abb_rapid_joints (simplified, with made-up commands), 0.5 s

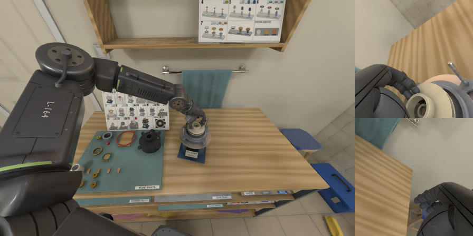R joints 25 109 -4 119 99 -68 29, 418 -385 382, 0 0 -100, 100 0 0, 81, tips 13 -10 103, 18 89 104, 3 90 105, -11 90 102, -24 88 86. L joints 118 32 -129 104 93 -29 25, 538 61 206, 0 2 -100, -69 72 1, 44, tips 13 -11 105, 20 -67 105, 6 -68 105, -8 -33 55, -18 -34 50. Torso joints 713. Base. Head 18 42. Camera 132 24 610, 71 23 -67, 31 -95 0
T_ROB_R: MoveAbsJ [25.4,108.8,-3.6,119.1,99.4,-67.7,28.6], v10, fine, tool0;
T_ROB_R: g_MoveTo 80.6;
T_ROB_R: Set_thumb [12.5,-10.4,103.3];
T_ROB_R: Set_index [17.8,89.0,104.3];
T_ROB_R: Set_middle [3.3,89.6,105.3];
T_ROB_R: Set_ring [-10.6,89.9,102.2];
T_ROB_R: Set_little [-23.7,87.8,85.8];
T_ROB_L: MoveAbsJ [118.0,31.7,-128.8,103.8,92.8,-29.1,25.1], v10, fine, tool0;
T_ROB_L: g_MoveTo 43.7;
T_ROB_L: Set_thumb [12.8,-11.1,104.9];
T_ROB_L: Set_index [20.2,-67.3,105.3];
T_ROB_L: Set_middle [5.6,-67.6,105.3];
T_ROB_L: Set_ring [-8.5,-33.4,55.4];
T_ROB_L: Set_little [-18.1,-33.6,49.5];
Set_torso [713.3];
Set_base [0.0,0.0,0.0];
Set_head [17.9,41.9];

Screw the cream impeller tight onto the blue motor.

T_ROB_R: MoveAbsJ [25.6,108.7,-3.8,119.1,99.3,-67.7,28.5], v10, fine, tool0;
T_ROB_L: MoveAbsJ [117.4,17.3,-124.4,105.1,72.4,-70.4,112.5], v150, fine, tool0;
T_ROB_L: g_MoveTo 43.1;
T_ROB_L: Set_thumb [12.7,-11.2,104.9];
T_ROB_L: Set_index [20.3,-66.9,105.4];
T_ROB_L: Set_middle [4.6,-66.6,105.3];
T_ROB_L: Set_ring [-8.5,-33.5,55.8];
T_ROB_L: Set_little [-18.1,-32.6,49.5];
